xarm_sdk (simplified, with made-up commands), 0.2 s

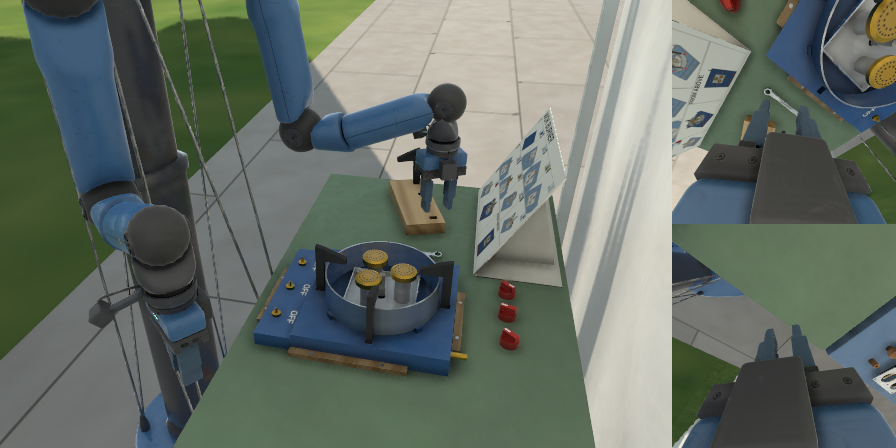R 328 -322 182, 0 0 -100, 94 -35 1, 24. L 425 310 179, -1 0 -100, -68 -73 1, 40. Base. Camera 832 -678 768, -48 71 -52, 83 55 -1
right.set_servo_cartesian([327.9, -321.8, 181.6, 179.7, 0.0, 69.7])
right.set_gripper_position(215)
left.set_servo_cartesian([424.5, 310.0, 179.4, 179.6, 0.3, -42.8])
left.set_gripper_position(359)
base.move(0.0, 0.0, 0.0)

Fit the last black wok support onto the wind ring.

left.set_servo_cartesian([404.8, 342.0, 179.2, 179.6, 0.3, -17.3])
